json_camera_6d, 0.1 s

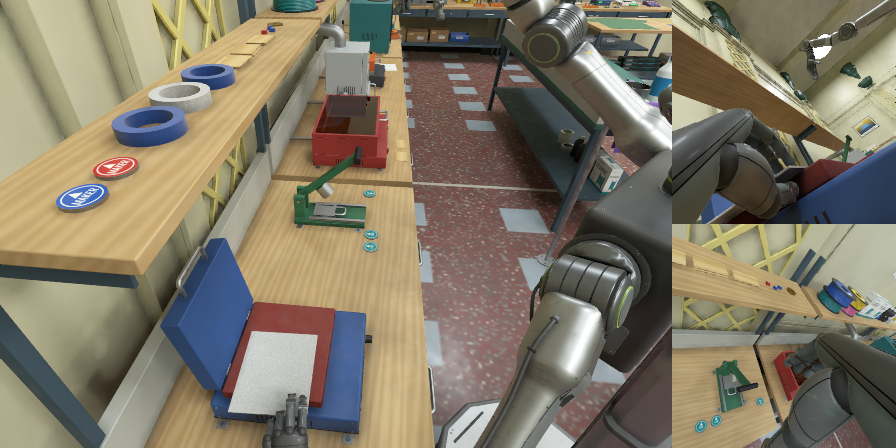R 208 -537 964, 1 79 61, -62 -47 62, 114, tips 18 -13 147, 25 124 148, 5 125 149, -15 125 145, -33 123 122. L -86 419 876, -4 -38 92, 2 92 38, 18, tips 17 -38 148, 28 -74 149, 6 -75 149, -12 -47 73, -25 -47 66. Camera 969, 0 -79 -61
{"right": {"position": [0.208, -0.537, 0.964], "rotation": [-0.782, 0.385, -0.489, -0.623, -0.474, 0.623], "gripper": 0.114, "thumb": [0.018, -0.013, 0.147], "index": [0.025, 0.124, 0.148], "middle": [0.005, 0.125, 0.149], "ring": [-0.015, 0.125, 0.145], "little": [-0.033, 0.123, 0.122]}, "left": {"position": [-0.086, 0.419, 0.876], "rotation": [0.999, -0.035, 0.034, 0.019, 0.923, 0.383], "gripper": 0.018, "thumb": [0.017, -0.038, 0.148], "index": [0.028, -0.074, 0.149], "middle": [0.006, -0.075, 0.149], "ring": [-0.012, -0.047, 0.073], "little": [-0.025, -0.047, 0.066]}}

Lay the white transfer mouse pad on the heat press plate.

{"right": {"position": [0.208, -0.537, 0.965], "rotation": [-0.782, 0.385, -0.489, -0.623, -0.473, 0.623], "gripper": 0.114, "thumb": [0.018, -0.013, 0.147], "index": [0.025, 0.124, 0.148], "middle": [0.005, 0.125, 0.149], "ring": [-0.015, 0.125, 0.145], "little": [-0.033, 0.123, 0.122]}, "left": {"position": [-0.087, 0.427, 0.864], "rotation": [0.999, -0.034, 0.034, 0.019, 0.923, 0.383], "gripper": 0.018, "thumb": [0.018, -0.038, 0.148], "index": [0.028, -0.074, 0.149], "middle": [0.008, -0.074, 0.149], "ring": [-0.012, -0.048, 0.077], "little": [-0.025, -0.047, 0.070]}}
